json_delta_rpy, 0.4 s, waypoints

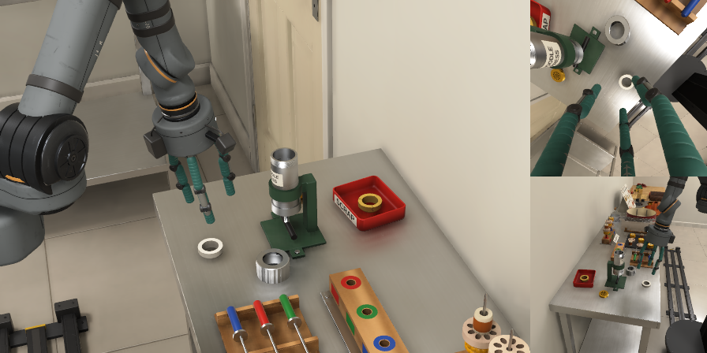R 432 127 117, 16 5 -99, -22 -97 -8, 70. Camera 230 -1125 1031, 20 80 -57, 96 -27 -5

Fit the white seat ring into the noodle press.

{"arm": {"position": {"x": -5.8, "y": -2.7, "z": -83.8}, "rotation": {"roll": -2.8, "pitch": 9.3, "yaw": 1.4}}}
